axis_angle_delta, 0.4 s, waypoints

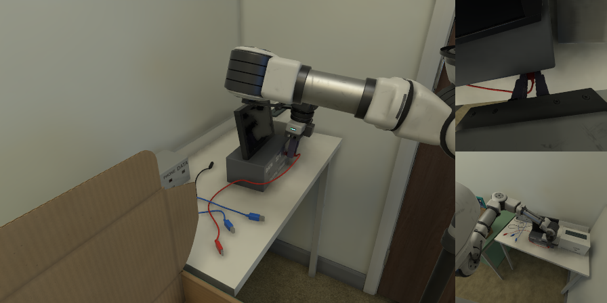R 548 -349 54, 16 -1 -99, -21 -98 -2, 16. Base. Camera 456 534 520, 30 -83 -46, -95 -32 -4

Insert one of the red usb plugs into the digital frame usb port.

position: 0.8 -0.1 0.0; rotation: -0.22 -0.55 0.81 2.9; gripper: 0.0
base: 0.0 0.0 0.0
